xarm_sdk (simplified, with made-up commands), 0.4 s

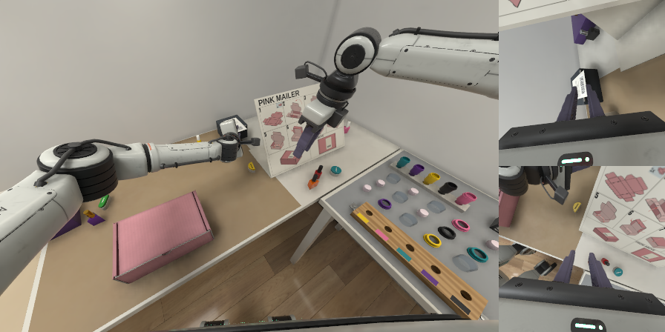R 516 -183 991, 13 11 -99, 66 -75 0, 34. L 753 18 899, 91 -9 -40, -41 -21 -89, 22. Base. Head -3 47. Camera 150 -4 1322, 68 -4 -73, -5 -100 0
right.set_servo_cartesian([516.5, -182.5, 991.2, -180.0, -9.7, 41.4])
right.set_gripper_position(226)
left.set_servo_cartesian([753.0, 18.5, 899.5, -114.0, -12.9, -89.8])
left.set_gripper_position(145)
base.move(0.0, 0.0, 0.0)
head.move(-3.1, 46.9)

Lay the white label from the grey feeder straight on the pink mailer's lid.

right.set_servo_cartesian([516.4, -182.4, 991.1, -179.9, -9.7, 41.5])
left.set_servo_cartesian([785.1, 13.6, 879.2, -113.9, -13.0, -89.9])
base.move(-0.2, 0.0, 0.0)
head.move(-3.0, 47.0)
